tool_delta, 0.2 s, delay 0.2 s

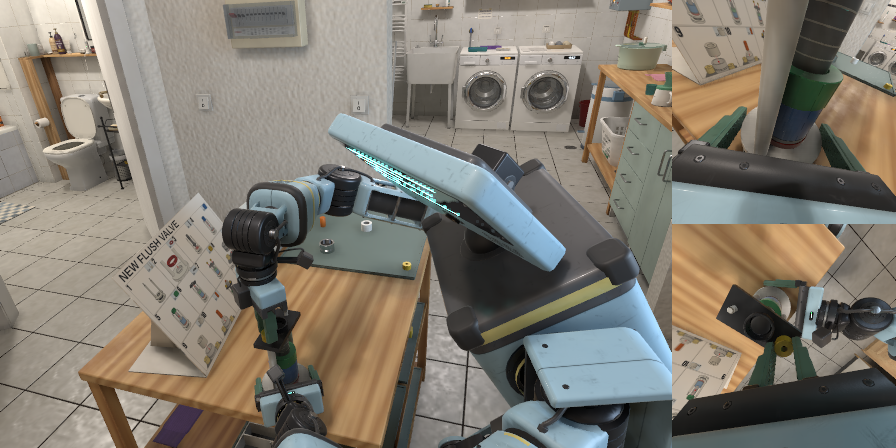R -156 546 630, 0 100 -1, 53 -1 -85, 24. L -145 711 671, -24 32 92, 97 -1 25, 99. Base. Camera 1553, -3 47 88, 100 6 0

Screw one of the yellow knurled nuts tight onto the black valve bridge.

R500499503500500512489 L495500501500499500489 B500500500
